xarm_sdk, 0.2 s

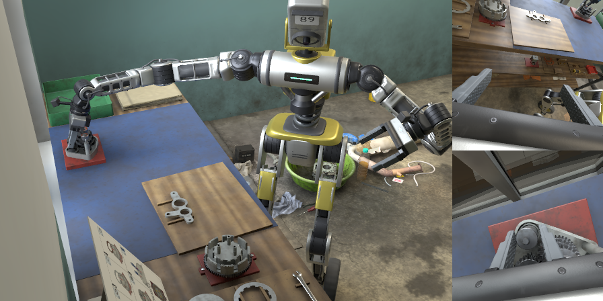R 369 -779 923, 21 -31 -93, -83 -56 0, 37. L 397 256 1070, 24 -78 -57, -91 -39 16, 110. Base. Camera 1705 242 1864, -81 -26 -53, -30 95 -2
right.set_servo_cartesian([369.1, -778.7, 923.1, -179.8, -22.2, -56.2])
right.set_gripper_position(286)
left.set_servo_cartesian([397.1, 256.1, 1070.3, 164.3, -53.5, -53.8])
left.set_gripper_position(850)
base.move(0.0, 0.0, 0.0)

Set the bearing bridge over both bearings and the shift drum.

right.set_servo_cartesian([369.3, -777.4, 944.1, -179.7, -22.2, -56.2])
left.set_servo_cartesian([397.1, 256.2, 1070.3, 164.3, -53.5, -53.9])
